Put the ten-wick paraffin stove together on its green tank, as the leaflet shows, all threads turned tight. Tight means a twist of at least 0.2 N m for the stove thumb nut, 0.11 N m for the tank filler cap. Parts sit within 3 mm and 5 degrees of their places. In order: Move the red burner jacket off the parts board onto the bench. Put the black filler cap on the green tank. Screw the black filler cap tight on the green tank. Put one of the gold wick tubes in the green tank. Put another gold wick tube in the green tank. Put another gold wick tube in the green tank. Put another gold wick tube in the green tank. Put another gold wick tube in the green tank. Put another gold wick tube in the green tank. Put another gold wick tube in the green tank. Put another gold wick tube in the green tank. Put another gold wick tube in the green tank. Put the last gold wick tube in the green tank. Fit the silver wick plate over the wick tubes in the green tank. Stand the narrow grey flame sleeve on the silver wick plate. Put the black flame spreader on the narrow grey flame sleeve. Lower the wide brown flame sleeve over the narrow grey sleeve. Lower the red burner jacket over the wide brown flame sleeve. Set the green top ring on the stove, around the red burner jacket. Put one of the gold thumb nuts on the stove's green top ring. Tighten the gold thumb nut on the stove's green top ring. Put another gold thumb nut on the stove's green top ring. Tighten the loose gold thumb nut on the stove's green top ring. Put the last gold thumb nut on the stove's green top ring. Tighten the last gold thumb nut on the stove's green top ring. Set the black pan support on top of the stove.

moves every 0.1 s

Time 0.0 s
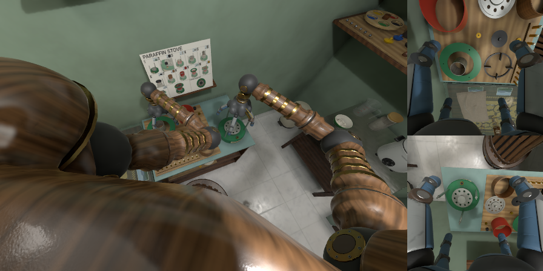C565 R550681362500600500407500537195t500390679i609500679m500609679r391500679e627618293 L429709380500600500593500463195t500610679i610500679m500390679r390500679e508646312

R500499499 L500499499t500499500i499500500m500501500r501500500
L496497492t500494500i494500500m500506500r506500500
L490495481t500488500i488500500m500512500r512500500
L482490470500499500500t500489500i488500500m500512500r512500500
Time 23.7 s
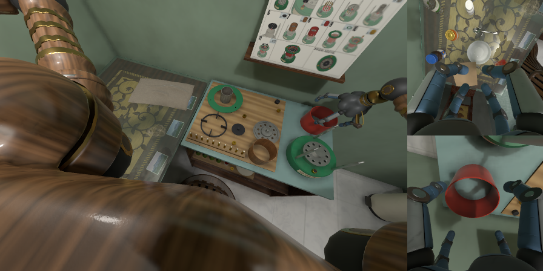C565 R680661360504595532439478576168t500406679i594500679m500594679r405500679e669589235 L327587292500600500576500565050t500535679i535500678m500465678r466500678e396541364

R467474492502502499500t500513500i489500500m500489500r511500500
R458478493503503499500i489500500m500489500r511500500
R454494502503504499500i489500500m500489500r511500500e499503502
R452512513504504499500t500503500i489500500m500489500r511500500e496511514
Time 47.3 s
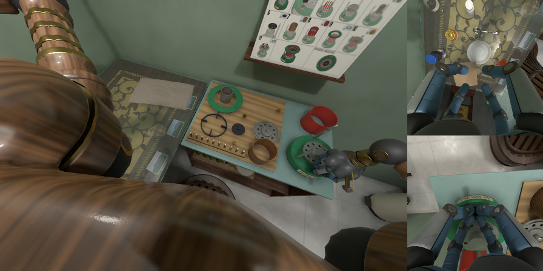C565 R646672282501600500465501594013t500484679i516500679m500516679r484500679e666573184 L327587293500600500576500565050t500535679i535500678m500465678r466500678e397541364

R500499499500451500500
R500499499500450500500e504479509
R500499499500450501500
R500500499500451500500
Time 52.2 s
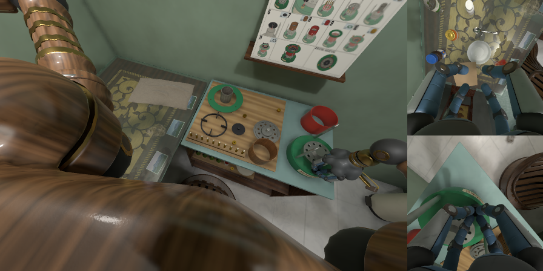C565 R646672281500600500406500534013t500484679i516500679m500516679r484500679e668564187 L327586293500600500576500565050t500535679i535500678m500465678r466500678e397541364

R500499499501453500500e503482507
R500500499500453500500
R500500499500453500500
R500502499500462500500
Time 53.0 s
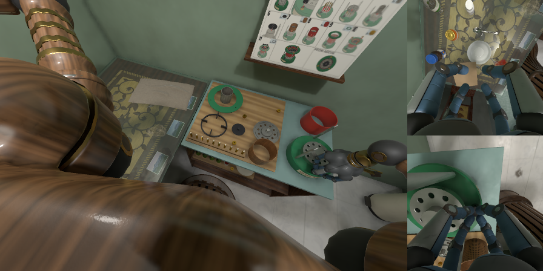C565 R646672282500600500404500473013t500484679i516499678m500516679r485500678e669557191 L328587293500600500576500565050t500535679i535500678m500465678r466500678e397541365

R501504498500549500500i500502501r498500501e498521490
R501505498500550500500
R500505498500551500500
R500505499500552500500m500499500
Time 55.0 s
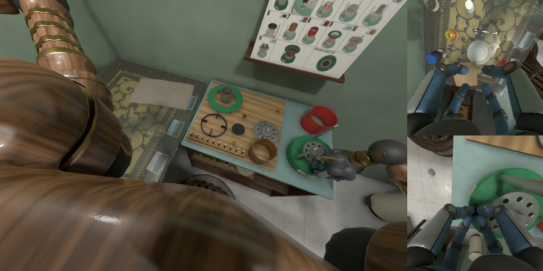C565 R646673282500600500582500557012t500484679i518501680m500515678r482497680e658598178 L327587293500600500576500565050t500535679i535500678m500465678r466500678e397541364

R499499499500451500500i498499499m500501501r502503499
R500499499500450500500
R500500499500450501500e509475506
R500499499500451501500
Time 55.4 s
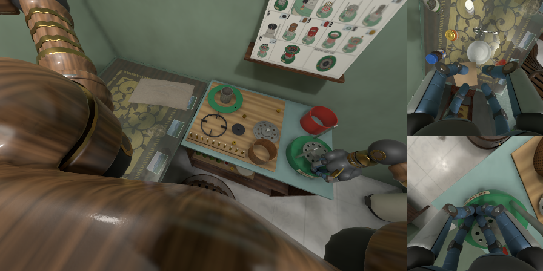C565 R646673282500600500520500598013t500484679i516500679m500516679r484500679e663586180 L327587293500600500576500565050t500535679i535500678m500465678r466500678e397542364

R500499499500451500500e508475507
R500499499500451500500
R500500499500451500500
R500500499500450500500e506477508
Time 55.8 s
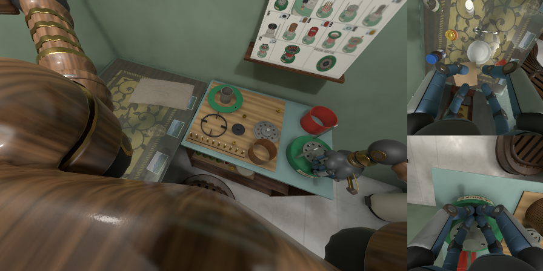C565 R646673282501600500440501580013t500484679i516500679m500516679r484500679e666576183 L327587293500600500576500565050t500535679i535500678m500465678r466500678e397542364

R500499499500450501500
R500499499500451501500
R500500499501451500500e504478507
R500500499501451500500
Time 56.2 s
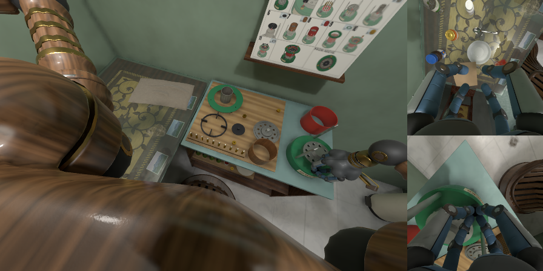C565 R646672282500600500401500516013t500484679i516500679m500516679r484500679e668565187 L327586293500600500576500565050t500535679i534500678m500465678r465500678e397541364

R500499499500451500500
R500499499500452500500
R500499499500456500500
R500499499500473500500
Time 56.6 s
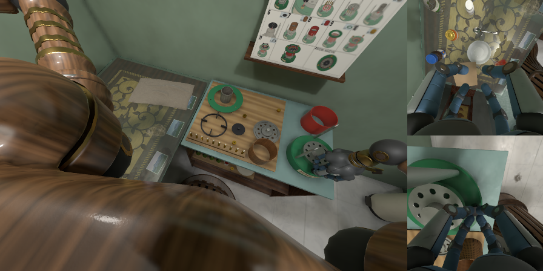C565 R646672282500600500410500455013t500484679i516500679m500516679r484500679e669557190 L327586293500600500576500565050t500535679i535500678m500465678r466500678e397541364

R500499498500491500500
R500500499
R500500499
hold
hold
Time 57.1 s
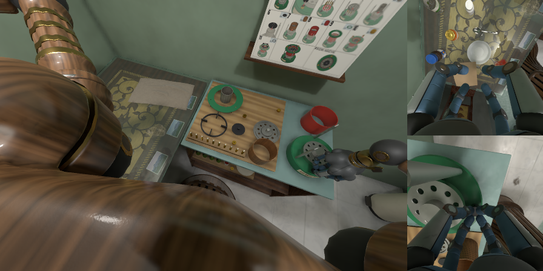C565 R646672281500600500414500448013t500484679i516500679m500516679r484500679e669556190 L327586293500600500576500565050t500535679i535500678m500465678r466500678e397541364

R500503499
R500506499500503500500
R500505499500521500500e500511500
R500505499500540500500e499517495 Le501500501
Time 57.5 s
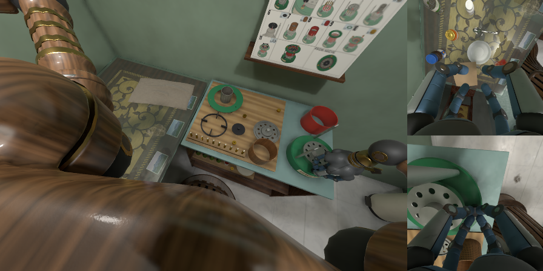C565 R646673281500600500411500454013t500484679i516499679m500516679r485501678e669558190 L327586293500600500576500565050t500535679i535500678m500465678r466500678e397541364

R500505499500548500500e498522493
R500505499500550500500i499501499r499499501e497525491
R500505499500551500500m499499499e497524491
R501504499500551500500i499502499
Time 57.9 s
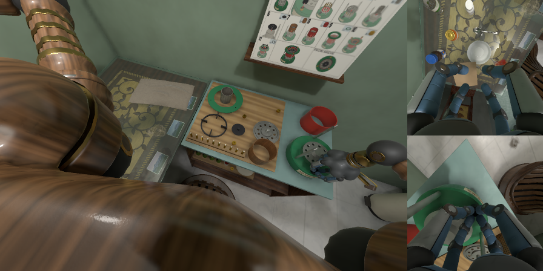C565 R646674282500600500406500533013t500484679i517499679m500516679r485501678e668568186 L328587293500600500576500565050t500535679i535500678m500465678r466500678e397542365

R501504498500550500500r499499502
R501504498500550500500m500499500r498498502
R500504498500550500500i498502500
R500505498499550500500
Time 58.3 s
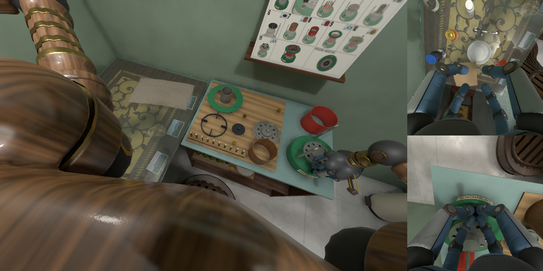C565 R646673282500600501446500584013t500484679i517500679m500516679r486501678e665578182 L327587293500600500576500565050t500535679i535500678m500465678r466500678e397541364

R500505498499551501500e493527496
R500505498500551501500e492525496
R500505498500550500500i498501499r497497501
R500505498499550500500r497497502
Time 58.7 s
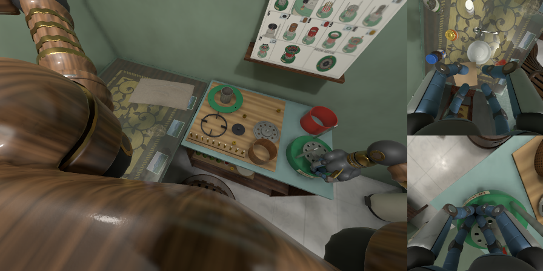C565 R646674282501600500528499596013t500484679i516500679m499516679r485501679e662589180 L328587293500600500576500565050t500535679i535500678m500465678r466500678e397542365

R500505498499550501500
R500505498500550500500m501498499r497496502
R500505498500550500500i498501499e487530498
R500503498500541501500r496495502e490523499
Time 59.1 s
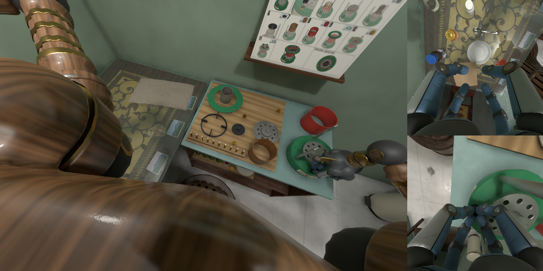C565 R646674282501600500586499551013t500484679i516500679m501516679r485502678e657602178 L327587293500600500576500565050t500535679i535500678m500465678r465500678e397542365

R499500498500522501500
R499498498500497500500r495495502
R500498498500471500500m498498499
R500499498500456500500i501499500m499500500r498500501
